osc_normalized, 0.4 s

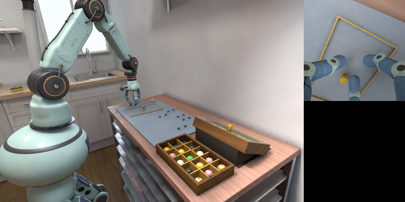R 403 176 74, -1 -1 -100, 17 99 -1, 31, tips 0 -23 146, 20 12 147, -20 12 147. Base. Camera 28 -789 425, 44 84 -32, 87 -48 -8

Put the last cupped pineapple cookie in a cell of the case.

[0.091, 0.569, -0.019, -0.001, -0.002, 0.034, 0.57, 0.000, 0.000, 0.000, 0.000, 0.000, 0.000, 0.000, 0.000, 0.000, 0.000, 0.000, 0.000]
